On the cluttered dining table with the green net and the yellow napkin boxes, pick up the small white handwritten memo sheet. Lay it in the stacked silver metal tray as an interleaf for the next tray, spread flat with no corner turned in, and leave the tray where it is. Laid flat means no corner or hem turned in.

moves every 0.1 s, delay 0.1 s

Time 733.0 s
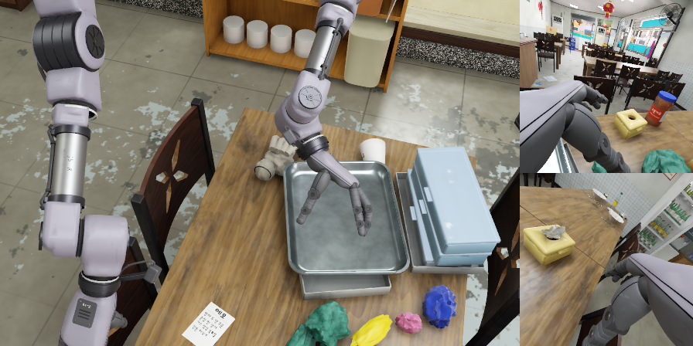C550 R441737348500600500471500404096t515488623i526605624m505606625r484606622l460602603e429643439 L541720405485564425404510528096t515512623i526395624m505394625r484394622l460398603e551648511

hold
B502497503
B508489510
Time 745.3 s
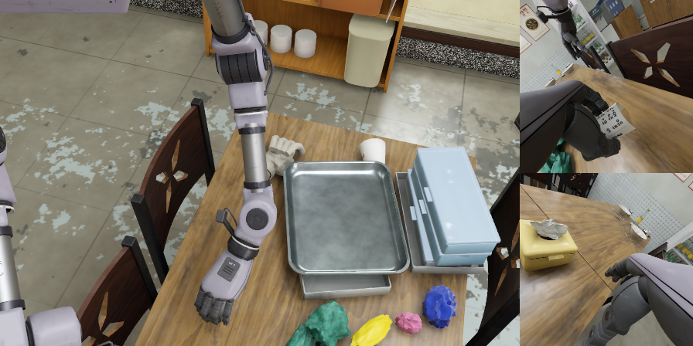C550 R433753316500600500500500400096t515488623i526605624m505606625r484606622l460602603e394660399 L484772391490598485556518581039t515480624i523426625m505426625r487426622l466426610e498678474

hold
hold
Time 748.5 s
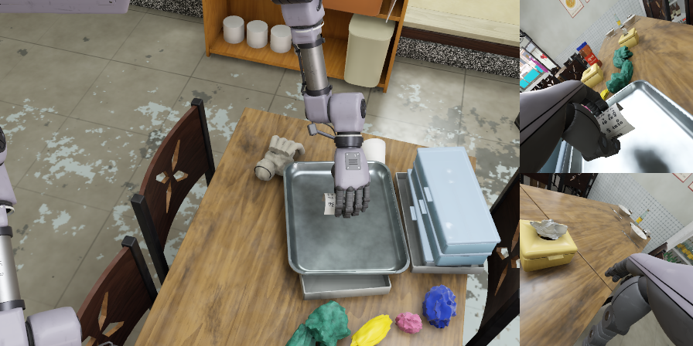C550 R433753316500600500500500400096t515488623i526605624m505606625r484606622l460602603e394660399 L554765450500599487497513599039t515480624i523426625m505426625r487426622l466426610e522651503

L512530507510500500500
L508529505504500500500
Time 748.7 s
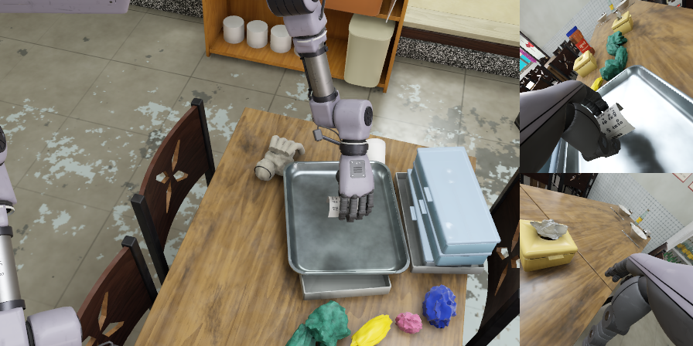C550 R433753316500600500500500400096t515488623i526605624m505606625r484606622l460602603e394660399 L557769452500600496497504600039t515480624i523426625m505426625r487426622l466426610e522655499

L504524504
L502519502
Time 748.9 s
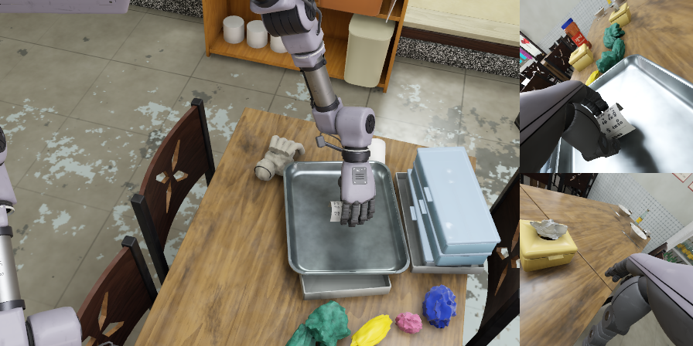C550 R433753316500600500500500400096t515488623i526605624m505606625r484606622l460602603e394660399 L559777453499600499497501600039t515480624i523426625m505426625r487426622l466426610e520662491

L501511501
hold
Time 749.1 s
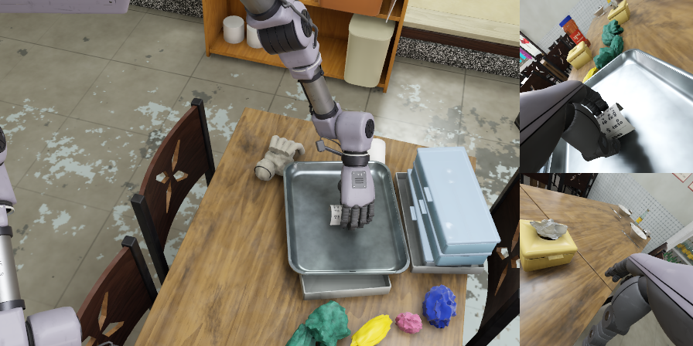C550 R433753316500600500500500400096t515488623i526605624m505606625r484606622l460602603e394660399 L559781454499600499497501600039t515480624i523426625m505426625r487426622l466426610e518667484

hold
hold
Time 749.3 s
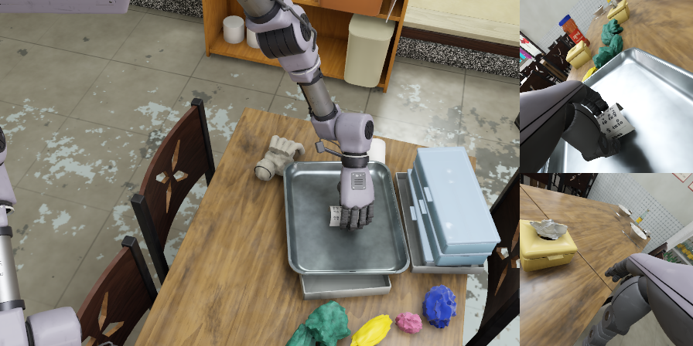C550 R433753316500600500500500400096t515488623i526605624m505606625r484606622l460602603e394660399 L559781454500600499497501600039t515480624i523426625m505426625r487426622l466426610e518668482

hold
hold
L501500500
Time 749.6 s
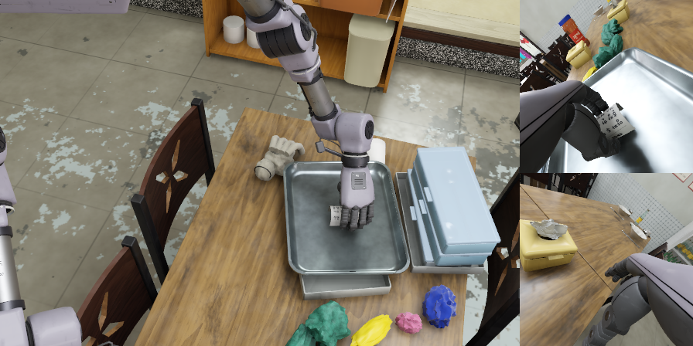C550 R433753316500600500500500400096t515488623i526605624m505606625r484606622l460602603e394660399 L559781454500600499497501600039t515480624i523426625m505426625r487426622l466426610e518668483

L501500500
hold
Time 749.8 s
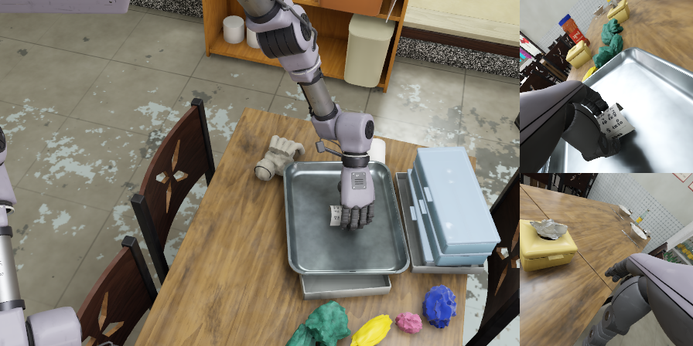C550 R433753316500600500500500400096t515488623i526605624m505606625r484606622l460602603e394660399 L560781454500600499497501600039t515480624i523426625m505426625r487426622l466426610e518668482

hold
Lt500504500i500496500m500497500r500496500l499496500
Lt500507500i501493500m500493500r499493500l498493500
Lt500510500i501490500m500490500r499490500l498491500
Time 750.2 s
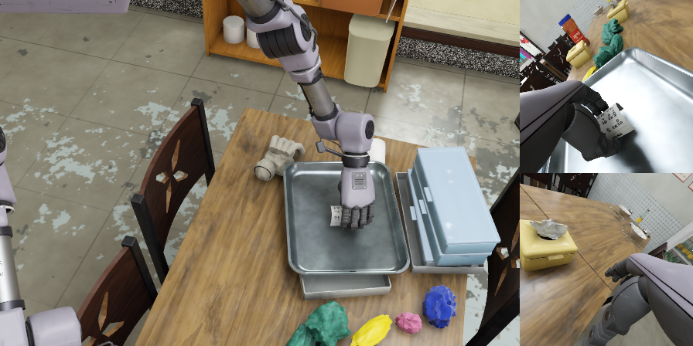C550 R433753316500600500500500400096t515488623i526605624m505606625r484606622l460602603e394660399 L560781454500600499497501600040t515481624i523426625m505425625r487425622l466425610e518668482

Lt500511500i501489500m500489500r499489500l498490500
Lt500512500i501489500m500489500r499489500l498492499
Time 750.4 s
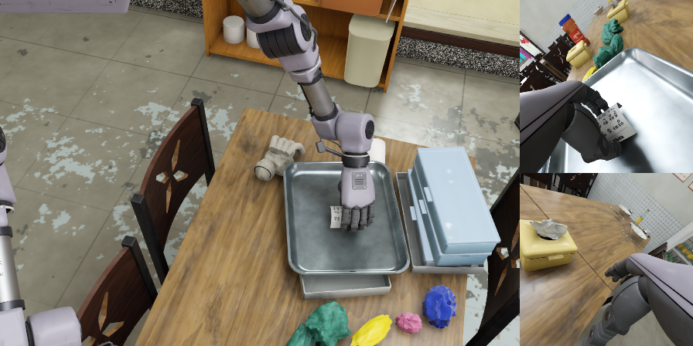C550 R433753316500600500500500400096t515488623i526605624m505606625r484606622l460602603e394660399 L560781454500600499497501600048t515485625i523422625m505422625r486421622l465421610e518668482

Lt500512500i501489500m500489500r499489500l498493498
Lt500512500i501489500m500488500r499489500l498491497
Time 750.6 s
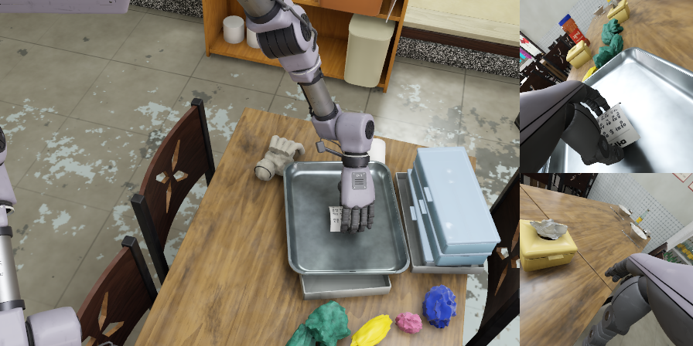C550 R433753316500600500500500400096t515488623i526605624m505606625r484606622l460602603e394660399 L560781454500600499497501600062t515491625i524415625m505415625r486414622l464414610e518668482

Lt500511499i501489500m500488500r499490500l498489496
Lt500510499m500490500r499491500l498491496
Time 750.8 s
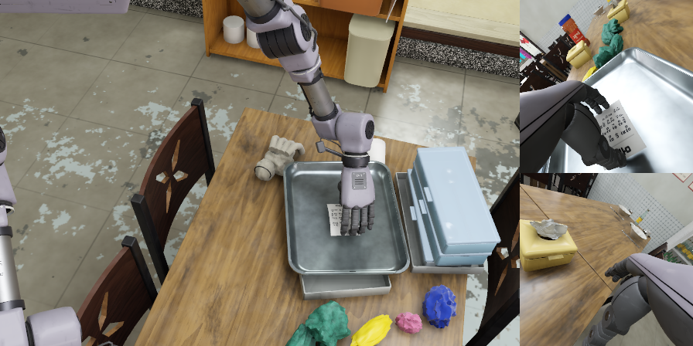C550 R433753316500600500500500400096t515488623i526605624m505606625r484606622l460602603e394660399 L560781454500600499497501600080t515501625i525406625m505406625r485406622l463409608e518668482

Lr499493500
Li500498500m500497500
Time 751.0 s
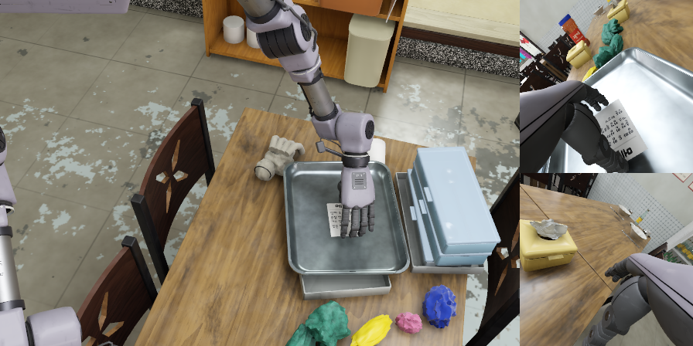C550 R433753316500600500500500400096t515488623i526605624m505606625r484606622l460602603e394660399 L560781454500600499497501600094t515507624i525399625m505399625r484400622l461402605e518668482

Li500498500
hold
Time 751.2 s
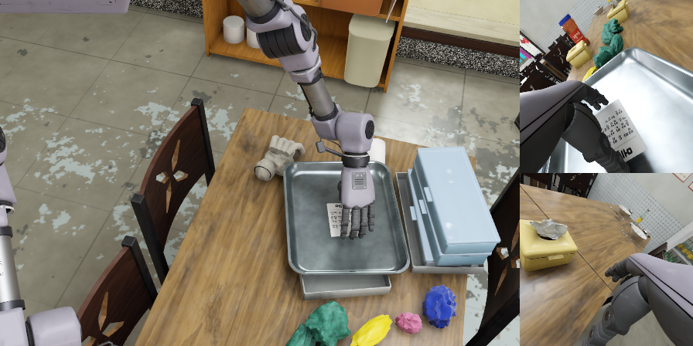C550 R433753316500600500500500400096t515488623i526605624m505606625r484606622l460602603e394660399 L560781454500600499497501600096t515510624i526398625m505396625r484397622l461402605e518668482

hold
L501495500
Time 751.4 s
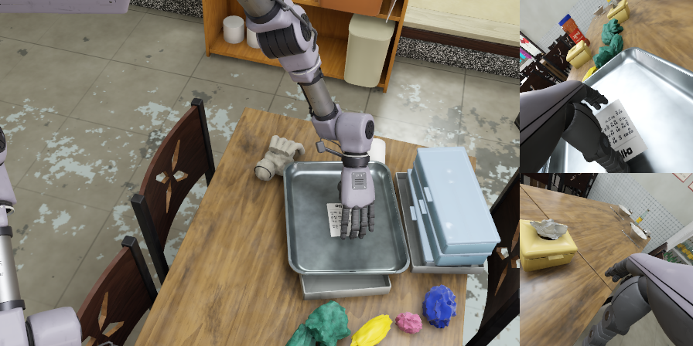C550 R433753316500600500500500400096t515488623i526605624m505606625r484606622l460602603e394660399 L560781454500600499497501600096t515511623i526396625m505396625r484396622l461402605e518668482

L501485500
L502474501499500498500
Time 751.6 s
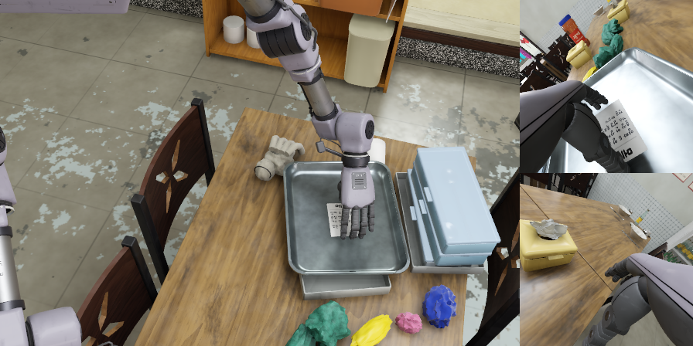C550 R432753316500600500500500400096t515488623i526605624m505606625r484606622l460602603e394660399 L560780454500600499497501600096t515511623i526396625m505396625r484396622l461402605e518667484

L501467501497500496500
L500469500494500495500
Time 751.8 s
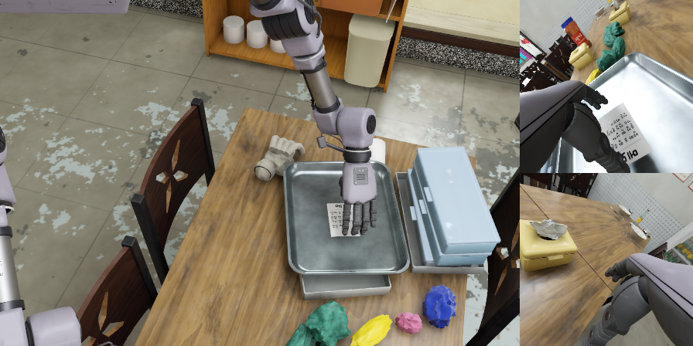C550 R433753316500600500500500400096t515488623i526605624m505606625r484606622l460602603e394660399 L560775454501600499497501600096t515511623i526396625m505396625r484396622l461402605e521661492

L499475500492500493500
L499481500490500490500
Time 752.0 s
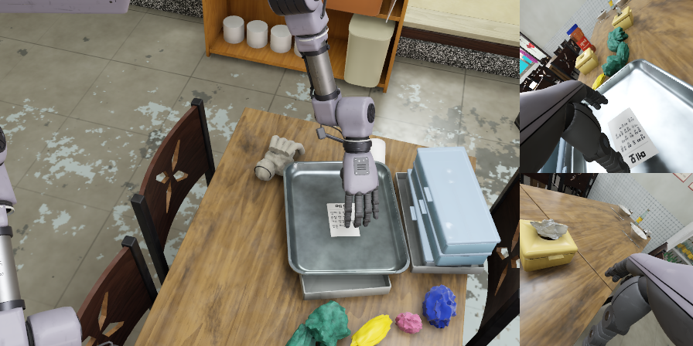C550 R433753316500600500500500400096t515488623i526605624m505606625r484606622l460602603e394660399 L560769454504600497497503600096t515511623i526396625m505396625r484396622l461402605e523653500

L499484501489500488500
L500484501488500488500
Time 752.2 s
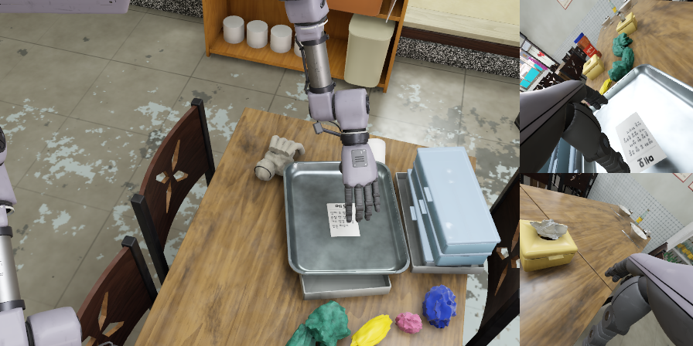C550 R433753316500600500500500400096t515488623i526605624m505606625r484606622l460602603e394660399 L561763454512599488498512599096t515511623i526396625m505396625r484396622l461402605e524649504

L502483501488499487500
L503482501487499486500
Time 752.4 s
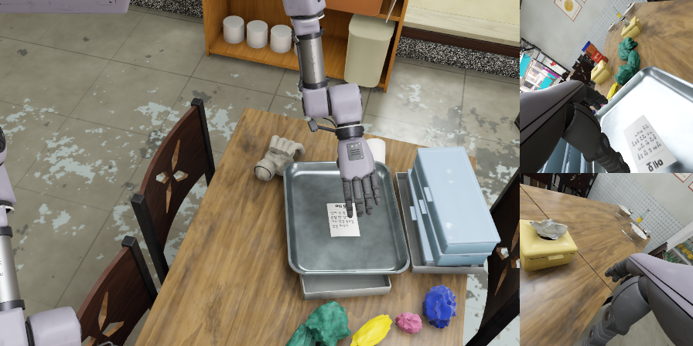C550 R433753316500600500500500400096t515488623i526605624m505606625r484606622l460602603e394660399 L561760454520596480499521598096t515511623i526396625m505396625r484396622l461402605e523647507

L502483501487500486500
L503483501487500486500
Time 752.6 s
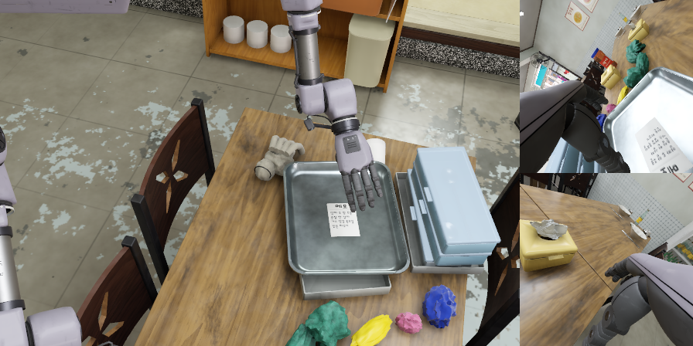C550 R433753316500600500500500400096t515488623i526605624m505606625r484606622l460602603e394660399 L562755453530591471501530595096t515511623i526396625m505396625r484396622l461402605e522645509

L504482500487500486500
L506479498488500488500
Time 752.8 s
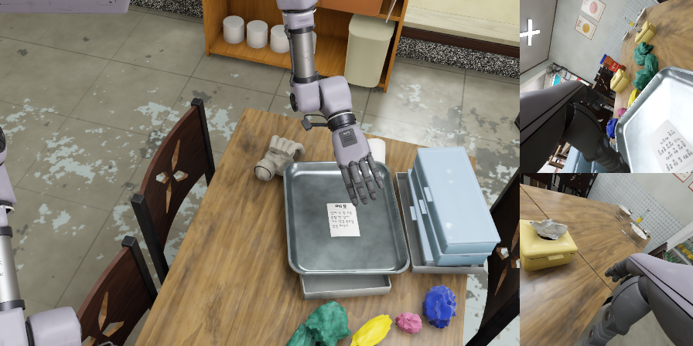C550 R433753316500600500500500400096t515488623i526605624m505606625r484606622l460602603e394660399 L562753453537586465503537593096t515511623i526396625m505396625r484396622l461402605e520646510

L509476498490500491500
L509480498493501494500
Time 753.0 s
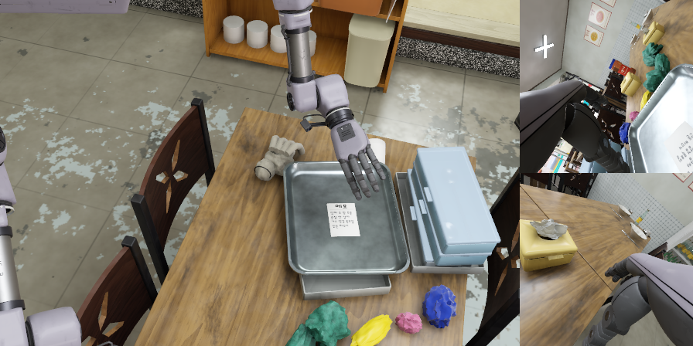C550 R433753316500600500500500400096t515488623i526605624m505606625r484606622l460602603e394660399 L564748453546578457508545589096t515511623i526396625m505396625r484396622l461402605e518646511

L504490499
hold
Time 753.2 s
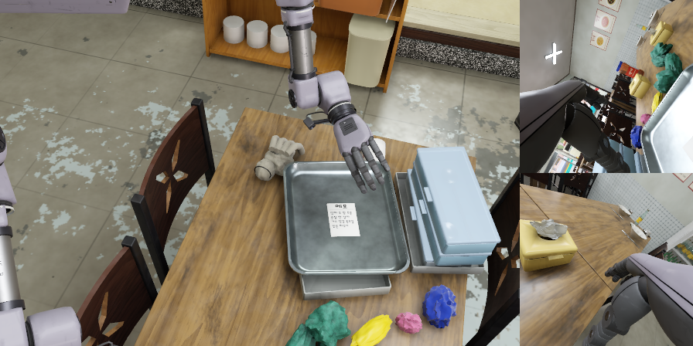C550 R433753316500600500500500400096t515488623i526605624m505606625r484606622l460602603e394660399 L566742452550571451511551585096t515511623i526396625m505396625r484396622l461402605e520645511

L500500500
hold
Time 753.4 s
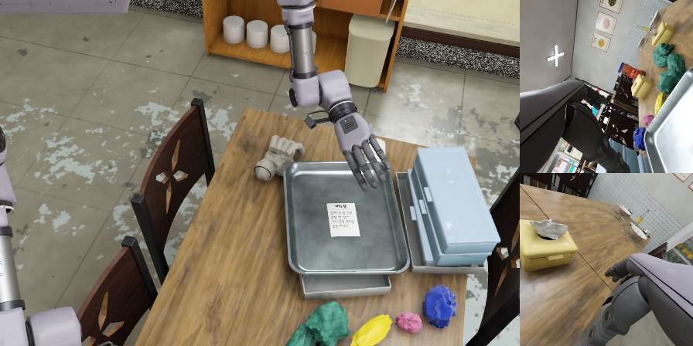C550 R433753316500600500500500400096t515488623i526605624m505606625r484606622l460602603e394660399 L566741452551571450512551585096t515511623i526396625m505396625r484396622l461402605e520644511

hold
hold
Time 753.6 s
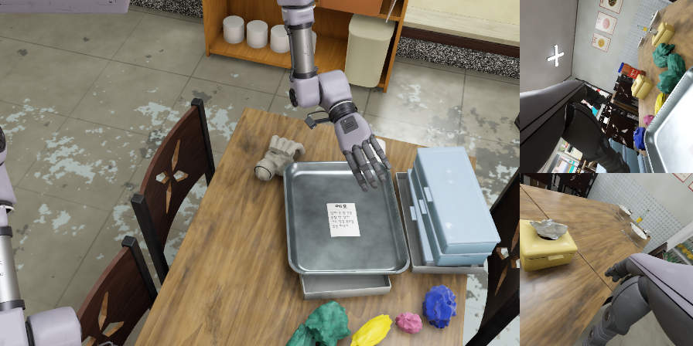C550 R433753316500600500500500400096t515488623i526605624m505606625r484606622l460602603e394660399 L567741452551571450512551585096t515511623i526396625m505396625r484396622l461402605e520644511

hold
hold
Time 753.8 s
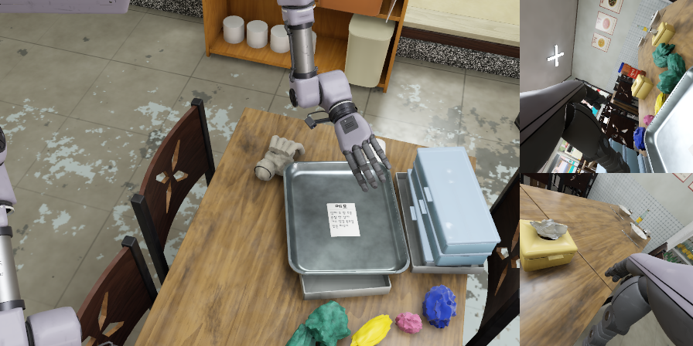C550 R433753316500600500500500400096t515488623i526605624m505606625r484606622l460602603e394660399 L567741452551571450512551585096t515511623i526396625m505396625r484396622l461402605e520644511

hold
hold
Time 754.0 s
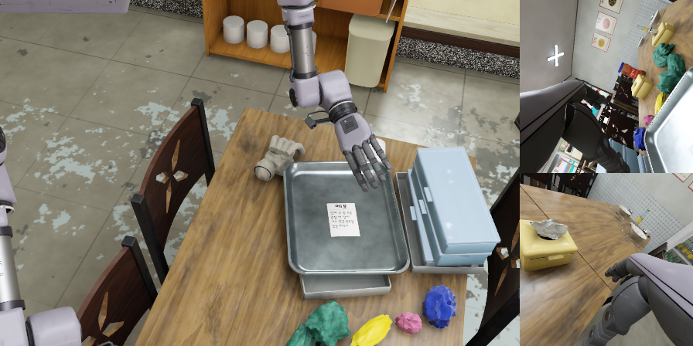C550 R433753316500600500500500400096t515488623i526605624m505606625r484606622l460602603e394660399 L567741452551571450512551585096t515511623i526396625m505396625r484396622l461402605e520644511

hold
hold
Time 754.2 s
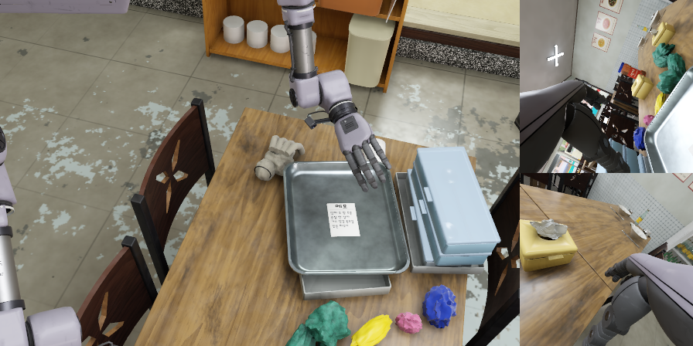C550 R433753316500600500500500400096t515488623i526605624m505606625r484606622l460602603e394660399 L567741452551571450512551585096t515511623i526396625m505396625r484396622l461402605e520644511

done
